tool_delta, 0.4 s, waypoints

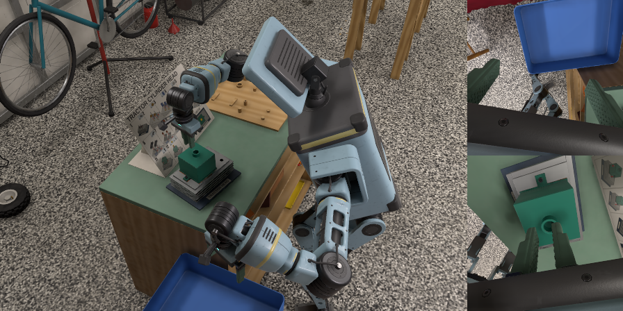R -204 1151 1235, 4 100 3, -73 1 69, 19. L -62 1142 713, 0 100 0, -66 0 75, 110. Base. Camera 1399, -3 70 71, 100 4 0

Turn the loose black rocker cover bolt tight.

R543501518498492494500 L500501500499501500500 B500500500
